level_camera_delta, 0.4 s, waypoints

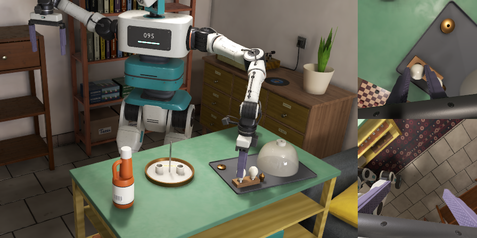R -554 540 1845, 0 100 0, -97 0 23, 128. L 284 851 1395, 0 100 0, 32 0 95, 34. Base. Camera 914, 2 42 91, 100 -5 0

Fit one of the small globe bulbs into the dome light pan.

R500500500 L469447506501495500494
